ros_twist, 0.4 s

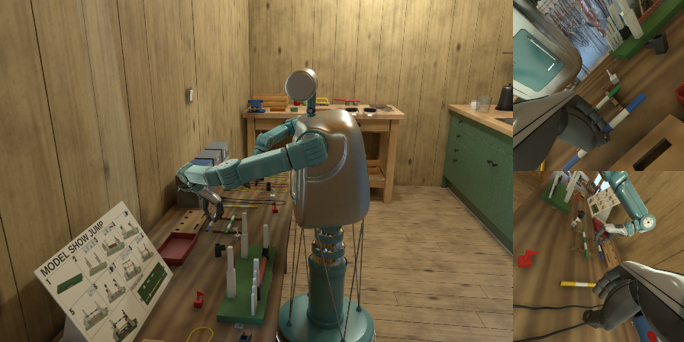R 370 -189 95, 1 0 -100, 60 80 0, 34, tips 16 22 124, 21 71 125, 4 71 125. L 491 106 39, 0 0 -100, 100 -1 0, 7, tips 15 -36 124, 20 -57 126, 4 -57 125. Base. Camera 74 1577 725, 15 -94 -30, -99 -15 -1

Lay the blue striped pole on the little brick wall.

right_twist: {linear: {x: 0.000, y: 0.000, z: 0.000}, angular: {x: 0.00, y: 0.00, z: 0.00}}
right_gripper: {position: 0.035}
right_thumb: {thumb_x: 0.000, thumb_y: 0.000, thumb_z: 0.000}
right_index: {index_x: 0.000, index_y: 0.000, index_z: 0.000}
right_middle: {middle_x: 0.000, middle_y: 0.000, middle_z: 0.000}
left_twist: {linear: {x: -0.088, y: -0.067, z: 0.127}, angular: {x: 0.00, y: -0.01, z: 0.00}}
left_gripper: {position: 0.000}
left_thumb: {thumb_x: 0.000, thumb_y: 0.000, thumb_z: 0.000}
left_index: {index_x: 0.000, index_y: 0.000, index_z: 0.000}
left_middle: {middle_x: 0.000, middle_y: 0.000, middle_z: 0.000}
cmd_vel: {linear: {x: 0.000, y: 0.000}, angular: {z: 0.000}}
